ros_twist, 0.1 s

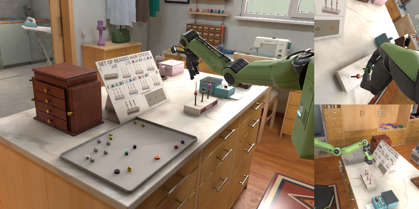R 454 -667 172, -24 16 -96, 9 -98 -19, 3, tips 18 34 106, 19 59 108, 6 44 64, -10 41 58. Base. Camera 334 673 551, 20 -91 -36, -97 -23 4

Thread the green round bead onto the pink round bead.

twist: {linear: {x: -0.123, y: -0.198, z: 0.044}, angular: {x: -0.30, y: -0.29, z: -0.55}}
gripper: {position: 0.000}
thumb: {thumb_x: 0.000, thumb_y: 0.000, thumb_z: 0.000}
index: {index_x: 0.000, index_y: 0.000, index_z: 0.000}
middle: {middle_x: 0.000, middle_y: 0.000, middle_z: 0.000}
ring: {ring_x: 0.000, ring_y: 0.010, ring_z: -0.010}
cmd_vel: {linear: {x: 0.000, y: 0.000}, angular: {z: 0.00}}
